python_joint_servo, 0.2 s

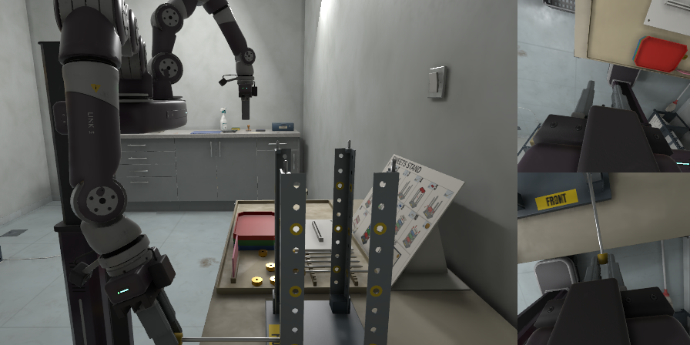R joints 75 81 1 86 -108 -22 35, 247 -591 107, 37 0 -93, 1 -100 1, 16. L joints 28 6 29 114 0 31 -27, 329 329 388, 0 0 -100, 1 -100 0, 34. Torso joints 933. Base. Camera 386 -1042 444, -1 98 -20, 100 0 -1
right.servo_j([1.314, 1.408, 0.012, 1.493, -1.886, -0.382, 0.607])
right.gripper.move(0.016)
left.servo_j([0.484, 0.108, 0.498, 1.996, -0.003, 0.544, -0.474])
left.gripper.move(0.034)
torso.move(0.933)
base.move(0.000, 0.000, 0.000)

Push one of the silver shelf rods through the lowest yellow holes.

right.servo_j([1.217, 1.440, -0.021, 1.447, -1.916, -0.375, 0.741])
right.gripper.move(0.000)
